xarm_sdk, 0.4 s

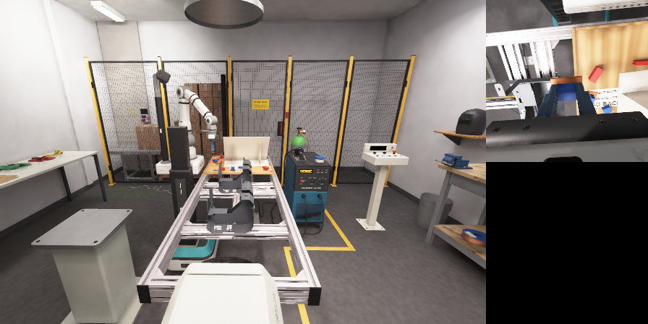R -131 -262 260, -1 -1 -100, 100 1 -1, 27. Base. Camera -1690 -531 638, 96 2 -30, 2 -100 0
arm.set_servo_cartesian([-131.2, -262.4, 260.3, -179.5, 0.4, 90.3])
arm.set_gripper_position(209)
base.move(0.0, 0.0, 0.0)

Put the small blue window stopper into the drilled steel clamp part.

arm.set_servo_cartesian([-205.5, -299.5, 208.1, -179.2, 0.4, 90.3])
arm.set_gripper_position(0)
base.move(0.1, 0.0, 0.0)
